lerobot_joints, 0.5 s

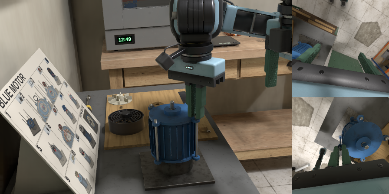R joints 133 8 -89 72 102 -98 -149, 548 -7 169, 0 0 -100, 55 -83 0, 9. L joints 143 36 -82 107 115 -105 76, 431 144 251, 0 0 -100, 0 100 0, 110. Torso joints 379. Base. Camera 837 624 479, -25 -90 -36, -95 29 -6
{"right_j1.pos": 133.1, "right_j2.pos": 8.1, "right_j3.pos": -88.5, "right_j4.pos": 72.1, "right_j5.pos": 102.1, "right_j6.pos": -97.7, "right_j7.pos": -148.5, "right_grip.pos": 9, "left_j1.pos": 142.5, "left_j2.pos": 35.6, "left_j3.pos": -81.7, "left_j4.pos": 106.5, "left_j5.pos": 115.3, "left_j6.pos": -104.8, "left_j7.pos": 75.7, "left_grip.pos": 100, "t1.pos": 378.8, "forward.pos": 0.0, "left.pos": 0.0, "turn_left.pos": 0.0}

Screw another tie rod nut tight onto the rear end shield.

{"right_j1.pos": 134.1, "right_j2.pos": 8.8, "right_j3.pos": -90.3, "right_j4.pos": 73.4, "right_j5.pos": 103.5, "right_j6.pos": -95.8, "right_j7.pos": -125.2, "right_grip.pos": 6, "left_j1.pos": 142.6, "left_j2.pos": 35.6, "left_j3.pos": -81.6, "left_j4.pos": 106.5, "left_j5.pos": 115.3, "left_j6.pos": -104.8, "left_j7.pos": 75.7, "left_grip.pos": 100, "t1.pos": 378.6, "forward.pos": 0.0, "left.pos": 0.0, "turn_left.pos": 0.0}
